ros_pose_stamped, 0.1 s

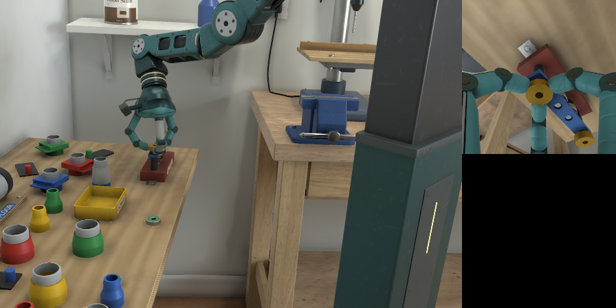R 469 115 71, 0 1 -100, 91 -42 0, 24, tips 0 -21 135, 18 10 136, -17 10 136. Base. Camera -500 880 501, 65 -69 -33, -72 -70 6
pose: {position: {x: 0.4691, y: 0.1149, z: 0.0709}, orientation: {x: -0.843, y: -0.538, z: -0.002, w: 0.002}}
gripper: {position: 0.0240}
thumb: {thumb_x: 0.0000, thumb_y: -0.0206, thumb_z: 0.1355}
index: {index_x: 0.0180, index_y: 0.0104, index_z: 0.1359}
middle: {middle_x: -0.0170, middle_y: 0.0098, middle_z: 0.1356}
base: {forward: 0.0000, left: 0.0000, turn_left: 0.000}

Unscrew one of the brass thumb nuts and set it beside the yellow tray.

pose: {position: {x: 0.4686, y: 0.1160, z: 0.0717}, orientation: {x: -0.673, y: -0.740, z: -0.001, w: 0.001}}
gripper: {position: 0.0091}
thumb: {thumb_x: 0.0000, thumb_y: -0.0149, thumb_z: 0.1316}
index: {index_x: 0.0082, index_y: 0.0055, index_z: 0.1301}
middle: {middle_x: -0.0084, middle_y: 0.0048, middle_z: 0.1301}
base: {forward: 0.0003, left: 0.0000, turn_left: 0.000}
